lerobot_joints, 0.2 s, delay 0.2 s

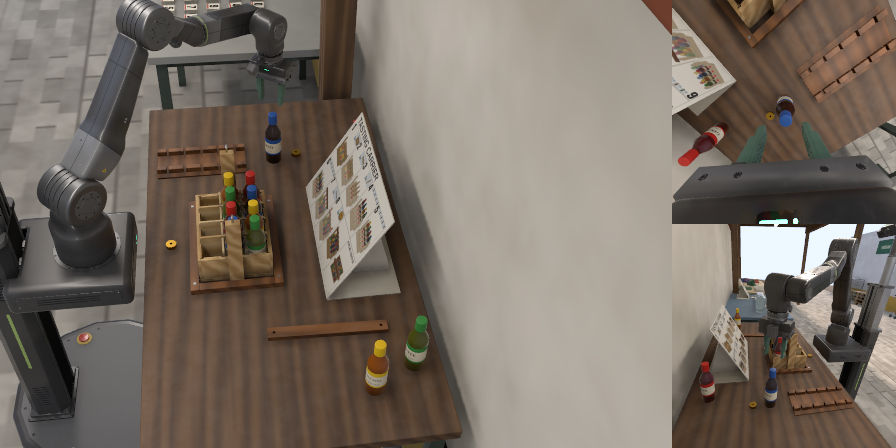R joints -43 48 56 0 77 -15, 559 383 233, 0 0 -100, -85 53 0, 50. Torso joints 484. Base. Camera 438 -1366 1500, 13 69 -71, 99 -14 4
{"j1.pos": -43.4, "j2.pos": 47.9, "j3.pos": 55.5, "j4.pos": 0.0, "j5.pos": 76.8, "j6.pos": -14.6, "grip.pos": 45, "t1.pos": 484.3, "forward.pos": 0.0, "left.pos": 0.0, "turn_left.pos": 0.0}

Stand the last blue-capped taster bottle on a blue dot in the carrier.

{"j1.pos": -43.9, "j2.pos": 50.4, "j3.pos": 54.5, "j4.pos": 0.2, "j5.pos": 75.0, "j6.pos": -14.1, "grip.pos": 46, "t1.pos": 484.3, "forward.pos": 0.1, "left.pos": 0.0, "turn_left.pos": 0.0}
